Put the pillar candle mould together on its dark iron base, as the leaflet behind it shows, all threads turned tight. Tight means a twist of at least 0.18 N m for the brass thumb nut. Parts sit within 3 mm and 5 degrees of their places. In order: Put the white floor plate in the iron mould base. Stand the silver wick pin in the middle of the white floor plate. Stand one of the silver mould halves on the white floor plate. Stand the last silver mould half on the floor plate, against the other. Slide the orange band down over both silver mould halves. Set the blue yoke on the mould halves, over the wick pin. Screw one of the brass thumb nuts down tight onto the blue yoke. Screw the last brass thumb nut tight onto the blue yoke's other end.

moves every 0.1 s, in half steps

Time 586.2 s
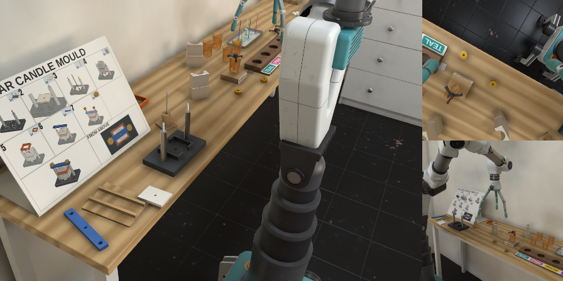C536 R552618567500600500451500413175t500404700i583548700m417548700e631513542

R502498496
Re512522512
Re527552528
Re536580543
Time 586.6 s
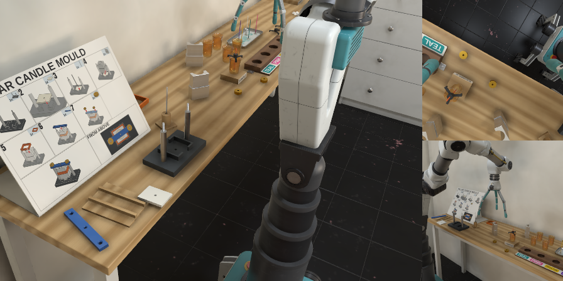C536 R552618567500600500451500413175t500404700i583548700m417548700e633516544

Re538596548
Re531600547
Re525600546
Re520600544
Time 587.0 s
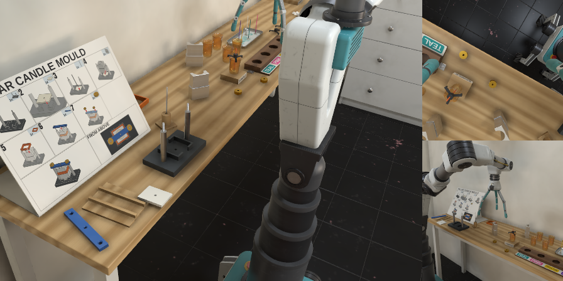C536 R552618567500600500451500413175t500404700i583548700m417548700e639532551

Re513596539
Re508592535
Re504586530
Re501578527
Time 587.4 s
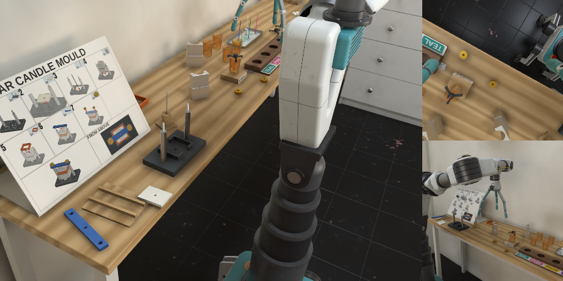C536 R552618567500600500451500413175t500404700i583548700m417548700e640548558

Re496570523
Re496562518
Re493554515
Re495546511
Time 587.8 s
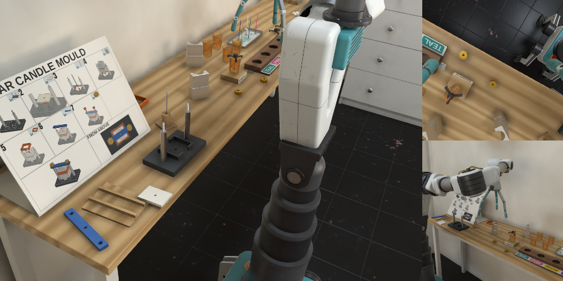C536 R552618567500600500451500413175t500404700i583548700m417548700e639560562

Re496540509
Re495532506
Re498532505
hold
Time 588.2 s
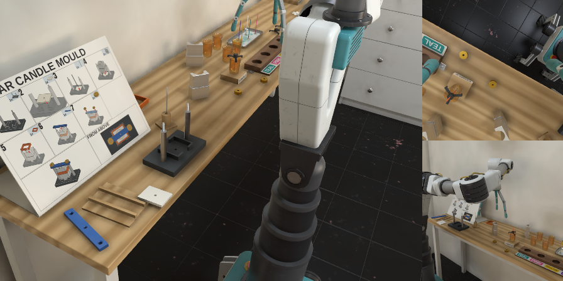C536 R552618567500600500451500413175t500404700i583548700m417548700e638566564

hold
hold
hold
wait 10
B499506500
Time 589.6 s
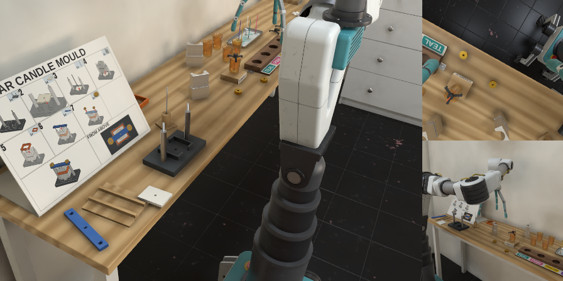C536 R552618567500600500451500413175t500404700i583548700m417548700e637568564

B498520500
B497537500
B496548500
B495551500
